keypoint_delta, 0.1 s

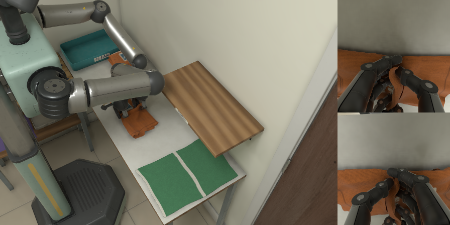R -225 1336 1053, 3 100 5, -55 -3 83, 4, tips 0 -8 145, 23 -3 144, 0 13 147, -23 5 146. L -141 1339 1110, -5 100 -1, 56 2 -83, 5, tips 0 10 144, 23 6 144, 0 -13 146, -23 -3 146. Base. Camera 2130, 1 78 62, 100 -1 0

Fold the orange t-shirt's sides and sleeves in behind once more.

R498485502499501504504501497t500513494i500500500m500490497r500494498 L498486503497500504503501495t500490495i500501499m500507497r500505498 B500500500
